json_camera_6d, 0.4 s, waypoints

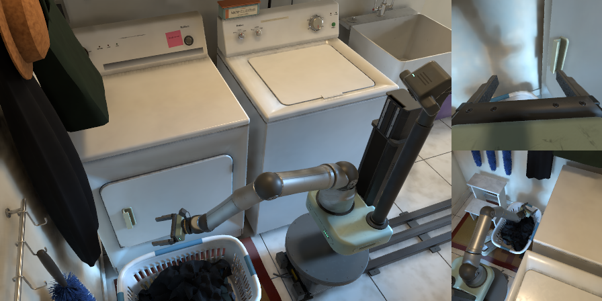R -291 342 1522, -97 19 16, -2 -69 73, 110. Base. Camera 1851, 0 -72 -69
{"arm": {"position": [-0.291, 0.342, 1.522], "rotation": [-0.249, -0.700, -0.670, -0.021, -0.687, 0.726], "gripper": 0.110}, "base": [0.000, 0.000, 0.000]}

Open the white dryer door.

{"arm": {"position": [-0.376, 0.326, 1.554], "rotation": [-0.241, -0.705, -0.668, -0.002, -0.688, 0.726], "gripper": 0.110}, "base": [0.000, 0.000, 0.000]}
